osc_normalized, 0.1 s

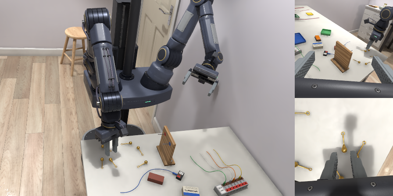R 527 -242 835, 12 5 -99, 35 -94 0, 24. L 422 158 1027, 64 -72 -26, -73 -68 8, 110. Camera 1208 -480 1608, -73 38 -57, 36 92 15

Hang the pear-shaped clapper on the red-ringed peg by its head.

[0.006, -0.001, -0.052, -0.019, 0.050, 0.001, 0.61, 0.000, 0.000, 0.000, 0.000, 0.000, 0.000, -1.00]
